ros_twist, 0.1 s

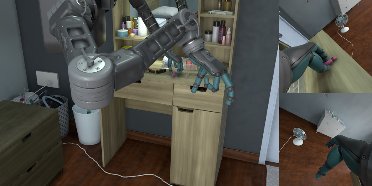R 466 -298 1034, 0 0 -100, 83 -56 0, 96, tips 15 -12 123, 23 106 124, 6 106 125, -10 40 66. L 368 624 765, 0 1 -100, -94 34 0, 14, tips 15 -33 124, 24 -61 125, 6 -61 125, -10 -41 66. Base. Camera 341 -1190 1417, -9 91 -40, 100 10 0

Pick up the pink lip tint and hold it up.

right_twist: {linear: {x: 0.000, y: 0.000, z: 0.000}, angular: {x: 0.00, y: 0.00, z: 0.00}}
right_gripper: {position: 0.096}
right_thumb: {thumb_x: 0.000, thumb_y: 0.000, thumb_z: 0.000}
right_index: {index_x: 0.000, index_y: 0.000, index_z: 0.000}
right_middle: {middle_x: 0.000, middle_y: 0.000, middle_z: 0.000}
right_ring: {ring_x: 0.000, ring_y: 0.000, ring_z: 0.000}
left_twist: {linear: {x: 0.000, y: 0.000, z: 0.000}, angular: {x: 0.00, y: 0.00, z: 0.00}}
left_gripper: {position: 0.000}
left_thumb: {thumb_x: 0.002, thumb_y: -0.031, thumb_z: -0.017}
left_index: {index_x: 0.000, index_y: 0.000, index_z: 0.000}
left_middle: {middle_x: 0.000, middle_y: -0.019, middle_z: -0.006}
left_ring: {ring_x: 0.000, ring_y: 0.000, ring_z: 0.000}
cmd_vel: {linear: {x: 0.000, y: 0.000}, angular: {z: 0.00}}
